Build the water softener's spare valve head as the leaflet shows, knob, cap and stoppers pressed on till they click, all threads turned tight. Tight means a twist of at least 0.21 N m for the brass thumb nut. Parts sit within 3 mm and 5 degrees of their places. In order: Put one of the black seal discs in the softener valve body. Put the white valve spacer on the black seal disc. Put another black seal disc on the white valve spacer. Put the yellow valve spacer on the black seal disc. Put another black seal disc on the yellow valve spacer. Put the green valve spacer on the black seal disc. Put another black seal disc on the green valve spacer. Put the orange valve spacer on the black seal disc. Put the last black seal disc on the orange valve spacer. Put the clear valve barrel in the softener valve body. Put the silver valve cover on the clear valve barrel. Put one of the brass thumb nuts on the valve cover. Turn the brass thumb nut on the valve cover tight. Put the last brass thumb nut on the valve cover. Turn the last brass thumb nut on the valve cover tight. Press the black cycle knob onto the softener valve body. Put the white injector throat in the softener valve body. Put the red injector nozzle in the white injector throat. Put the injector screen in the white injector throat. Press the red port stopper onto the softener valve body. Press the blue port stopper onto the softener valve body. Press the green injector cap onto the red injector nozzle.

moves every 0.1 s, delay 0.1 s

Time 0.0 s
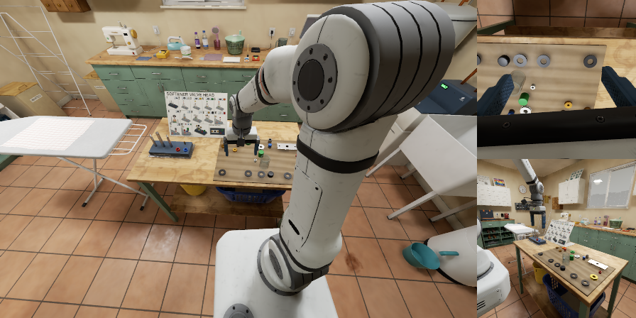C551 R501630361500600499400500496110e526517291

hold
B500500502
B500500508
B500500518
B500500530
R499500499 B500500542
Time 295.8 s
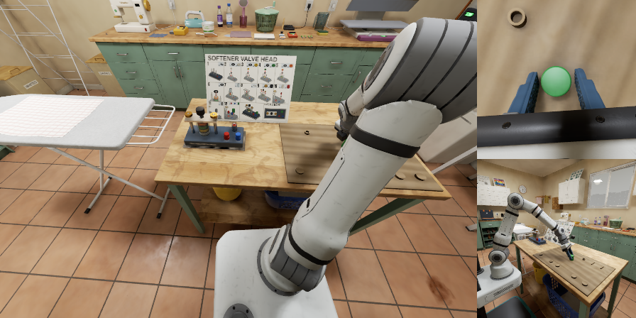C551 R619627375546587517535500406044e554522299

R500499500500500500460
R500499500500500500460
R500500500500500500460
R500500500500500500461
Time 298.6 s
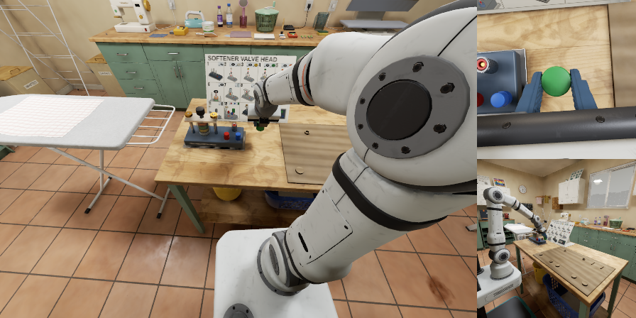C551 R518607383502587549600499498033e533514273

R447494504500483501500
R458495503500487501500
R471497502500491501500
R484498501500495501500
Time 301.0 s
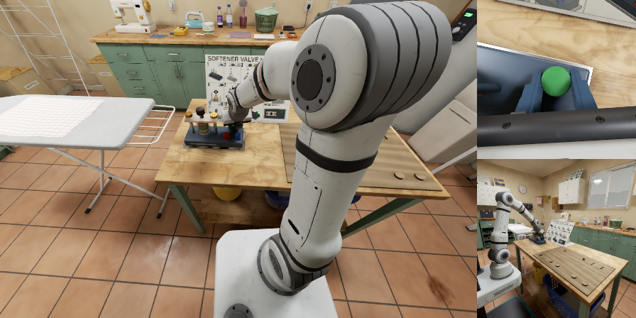C551 R493618394488586550597500523033e526518292

hold
R499510499
R499506499
R499502499
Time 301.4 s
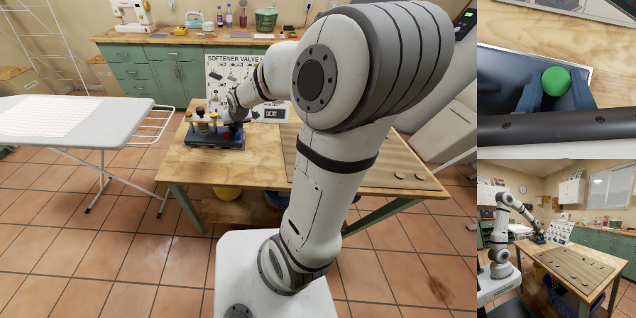C551 R493618393488586550597500523033e526517291

R499498499
R499497499
hold
hold
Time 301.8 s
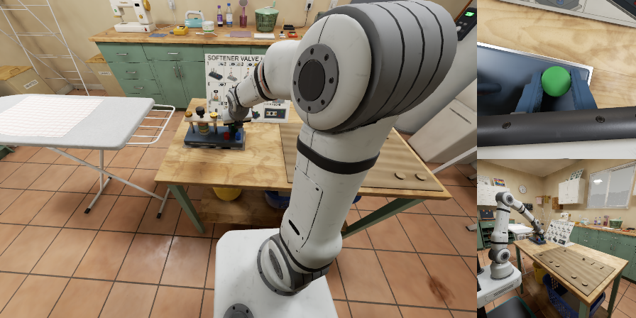C551 R493618393488587549597500523033e526517290

R499497499500500500517
hold
hold
hold
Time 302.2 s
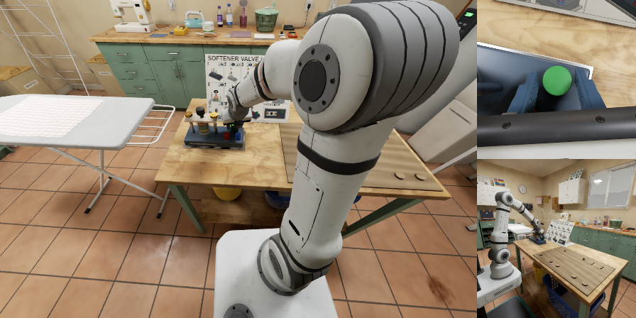C551 R493617393488586549597500522045e526517290

R501496497
R503488490
R505478482
R506469476
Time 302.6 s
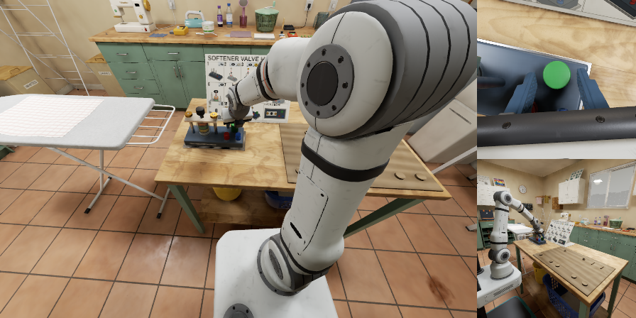C551 R494614390488587549597500523050e527517287

R506464475502500500500
R505461476507500501500
R505460478510500502500
R504460479512500503500
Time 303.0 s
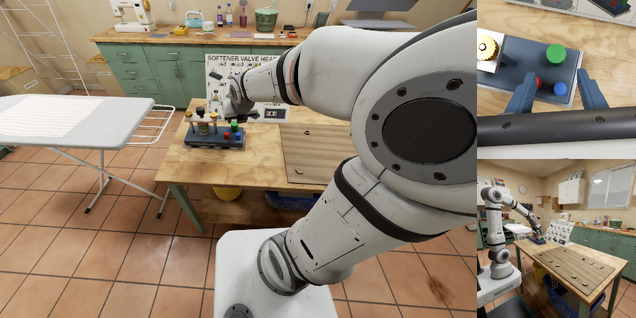C551 R496598380487583555597500523050e533514270

R504465482511500503500
R503473486508500502500
R502484492504500501500
R501494497
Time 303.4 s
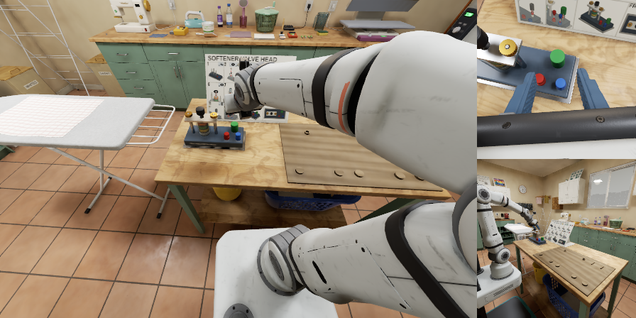C551 R498584373485574566597500523050e540515253

R500499500
hold
hold
hold
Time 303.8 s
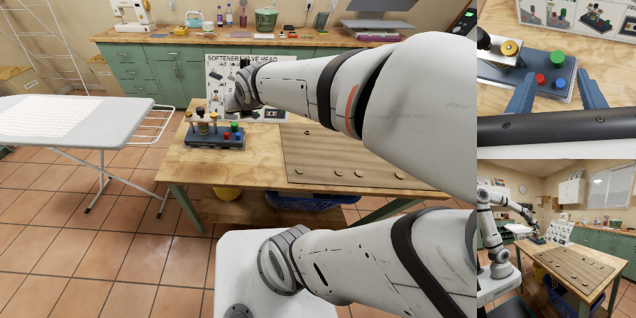C551 R498584372484573566597500523050e541516251

hold
hold
hold
hold
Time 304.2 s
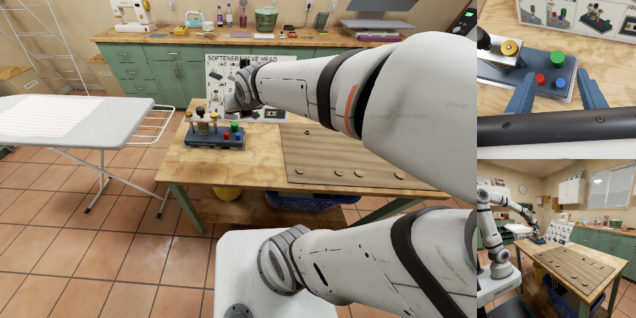C551 R498584372484573566597500523050e541516251

hold
hold
hold
hold
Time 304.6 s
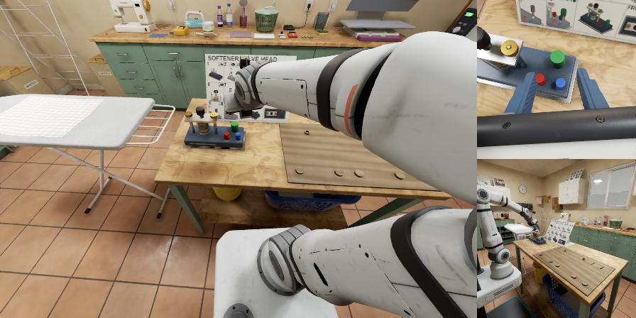C551 R498584372484573566597500523050e541516251

hold
hold
hold
hold
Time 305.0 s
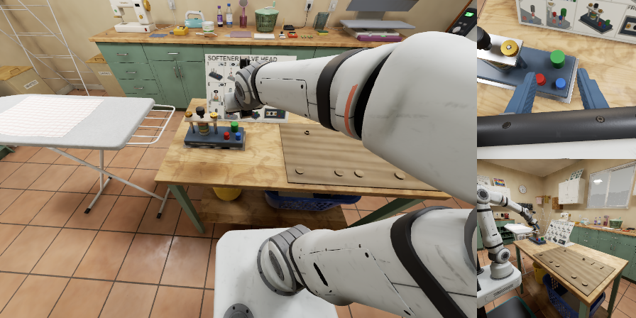C551 R498584372484573566597500523050e541516251

done
